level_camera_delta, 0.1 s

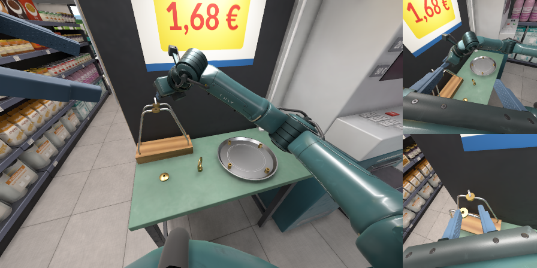R -135 188 479, -54 57 62, 75 0 66, 36. L -172 40 205, 60 45 66, 57 34 -75, 110. Base. Camera 527, 0 61 79, 100 0 0

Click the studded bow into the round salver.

R468516526499515499500 L500500500500500500500 B500500500
